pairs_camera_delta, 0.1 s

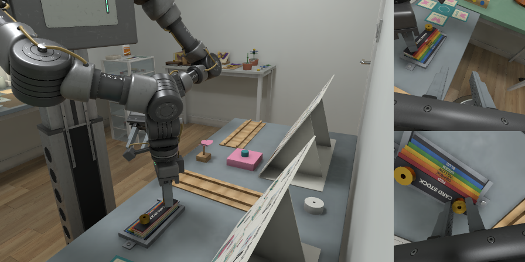R -76 175 760, 2 93 36, -26 -35 90, 22. L -178 46 869, -23 83 -51, -95 -8 29, 38. Base. Camera 487, -3 -93 -37

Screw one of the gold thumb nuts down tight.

R: position x=+0 y=+0 z=+0 grip=+16 | L: position x=+0 y=+0 z=+0 rotation rx=+0.0 ry=+0.0 rz=+0.0
